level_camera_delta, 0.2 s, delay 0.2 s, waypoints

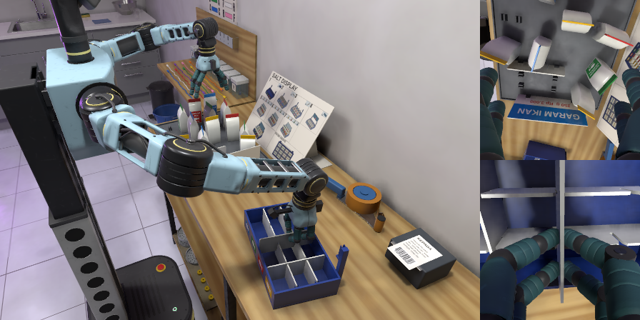R 151 685 613, -2 100 8, -23 -9 97, 0, tips 19 -6 129, 19 7 130, -19 7 130, -19 -6 130. L -121 486 1165, 0 100 0, 83 0 55, 112, tips 19 66 131, 19 -66 131, -19 -66 131, -19 66 131. Base. Camera 768, -1 57 82, 100 1 0

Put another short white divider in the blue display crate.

R500528500500500501501t500520488i500466475m500466475r500532476 L500500501500498500500i500500500 B500501500
